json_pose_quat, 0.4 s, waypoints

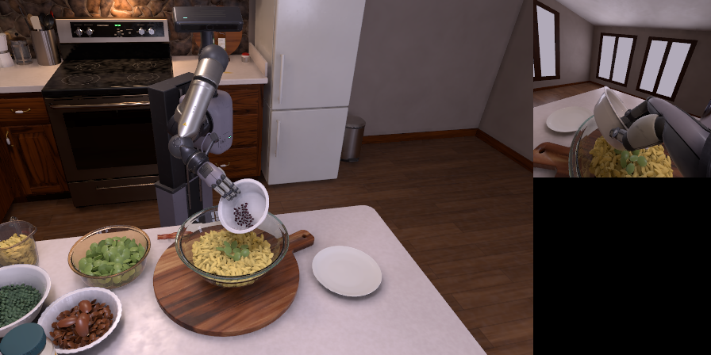R 420 -346 221, 58 39 -72, 74 -63 25, 0, tips 13 34 103, 18 43 106, 3 42 105, -10 45 100. Camera 946 -1073 827, -43 73 -53, 85 53 4
{"arm": {"position": [0.420, -0.346, 0.221], "rotation": [0.042, -0.821, -0.431, -0.373], "gripper": 0.000, "thumb": [0.013, 0.034, 0.103], "index": [0.018, 0.043, 0.106], "middle": [0.003, 0.042, 0.105], "ring": [-0.010, 0.045, 0.100]}}

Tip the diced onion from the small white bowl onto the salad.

{"arm": {"position": [0.421, -0.341, 0.228], "rotation": [0.181, -0.788, -0.362, -0.463], "thumb": [0.018, 0.068, 0.081], "index": [0.015, 0.016, 0.090], "middle": [0.005, 0.029, 0.097], "ring": [-0.010, 0.044, 0.100]}}
